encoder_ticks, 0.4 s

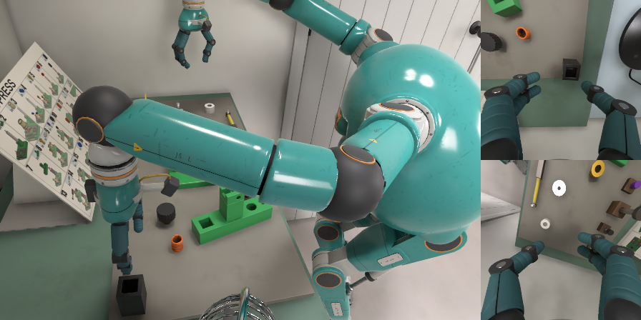R joints 139 43 -83 59 109 -102 -1, 605 -72 207, 0 -1 -100, 65 76 0, 51, tips 0 -35 145, 12 34 146, -12 34 146. L joints 118 100 -78 73 101 -99 -68, 509 554 147, 2 1 -100, -36 93 0, 63, tips 0 41 145, 12 -40 147, -12 -39 146. Torso joints 339. Base. Camera 279 871 599, 14 -78 -61, -97 -22 5
3635,2532,1109,2724,3284,886,2037,51,0,-35,145,12,34,146,-12,34,146,3391,3188,1157,2875,3198,923,1273,63,0,41,145,12,-40,147,-12,-39,146,339,0,0,2048

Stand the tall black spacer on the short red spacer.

3635,2531,1108,2723,3284,885,2036,51,0,-35,145,12,34,146,-12,34,146,3346,3186,1145,2839,3205,959,1226,64,0,41,145,12,-40,146,-12,-40,146,339,0,0,2048
